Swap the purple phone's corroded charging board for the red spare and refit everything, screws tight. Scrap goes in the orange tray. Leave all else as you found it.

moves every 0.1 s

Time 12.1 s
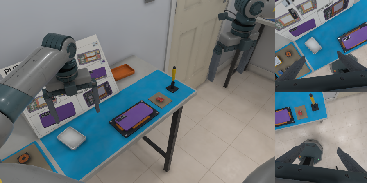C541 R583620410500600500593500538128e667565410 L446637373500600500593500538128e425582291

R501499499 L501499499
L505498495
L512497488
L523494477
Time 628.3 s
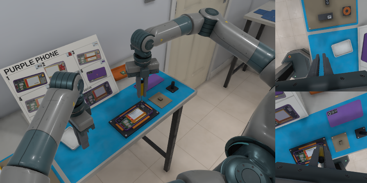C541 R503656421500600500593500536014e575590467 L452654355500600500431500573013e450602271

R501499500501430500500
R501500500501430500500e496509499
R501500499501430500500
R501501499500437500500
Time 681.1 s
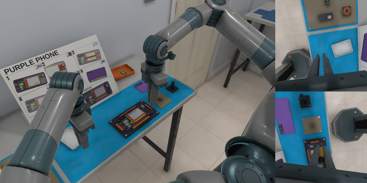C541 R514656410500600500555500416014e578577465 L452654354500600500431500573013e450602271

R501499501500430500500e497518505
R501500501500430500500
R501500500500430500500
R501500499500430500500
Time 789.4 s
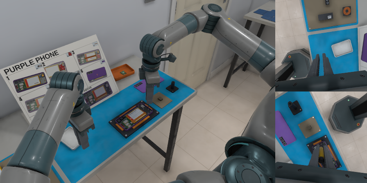C541 R511656413500600500515500401014e577585467 L452654354500600500431500573013e450602271

R500495500500462500500
R499497501500445500500e497510501
R498498501500437500500
R496498501500432500500
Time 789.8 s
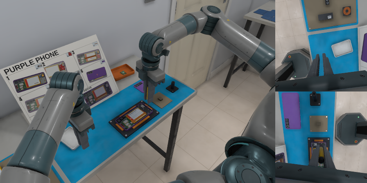C541 R510655413500600500565500424014e576588467 L452654354500600500431500573013e450602271

R495498500500431500500
R495499500501430500500
R495499500501430500500e494511498
R495499500501430500500e493511497
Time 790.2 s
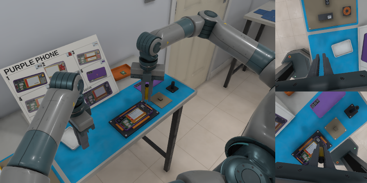C541 R508655413500600500600500498014e574593467 L452654354500600500431500573013e450602271

R495499500500430500500e493511497
R496500500500430500500e493512497
R496500500500430500500e494510497
R497501499501430500500
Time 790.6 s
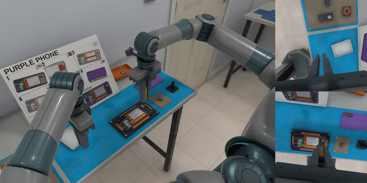C541 R506655413500600500567500574014e572596466 L452654354500600500431500573013e450602271

R498501499501430500500
R499500499500441500500
R500500500500463500500
hold
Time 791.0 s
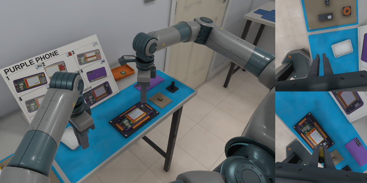C541 R505656413500600500503500600014e571599466 L452654354500600500431500573013e450602271

hold
hold
hold
R502501499
R502503499
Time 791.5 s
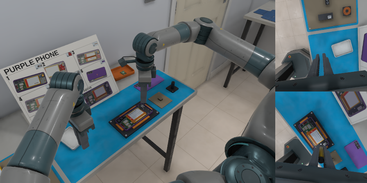C541 R505656413500600500499500600014e571599466 L452654354500600500431500573013e450602271

R502507499
R502508500500503500500e501500501
R502506500500523500500e503486500
R502506501499546500500e504482500
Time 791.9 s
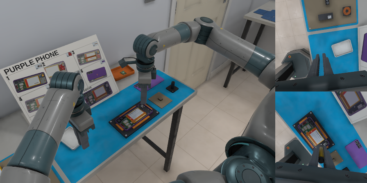C541 R505657413499600500506500600014e571598466 L452654354500600500431500573013e450602271

R502506501499563500500
R502506501499569500500
R502506501500571499500
R502506501499571499500
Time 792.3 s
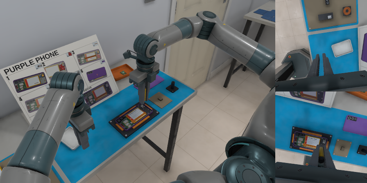C541 R505657413499600500575501566014e572592465 L452654354500600500431500573013e450602271

R502506500499571499500
R503506500500571500500e501490498
R503506500500571500500
R503506500500571500500
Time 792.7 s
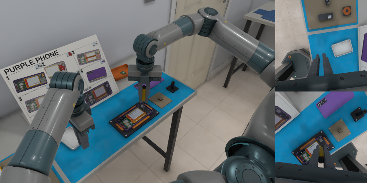C541 R505657413499600500599501487014e573588465 L452654354500600500431500573013e450602271

R503506500499571500500
R503506499499571500500
R502506499499571500500e500489496
R502506499499571500500e500487495
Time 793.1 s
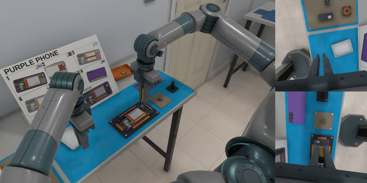C541 R505657413499600500556501417014e574584464 L452654354500600500431500573013e450602271

R502506499499571499500e499486494
R502506499499571500500
R501506499499571500500
R501506499500571500500
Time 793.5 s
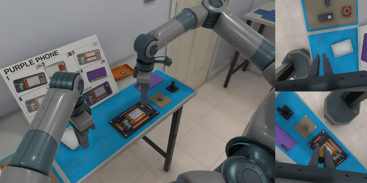C541 R505657413499600500474500403014e574577462 L452654354500600500431500573013e450602271

R501506499500571500500
R501506499500572500500
R501506499500573500500e499482489
R501506499499574500500e499481488
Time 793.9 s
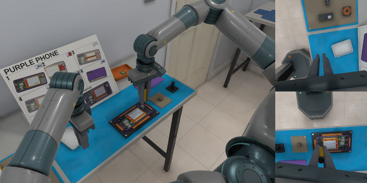C541 R505657412500600500410500457014e574571459 L452654354500600500431500573013e450602271

R500506500499575500500
R500506500500575500500
R500505500500569500500
R501505500500547500500
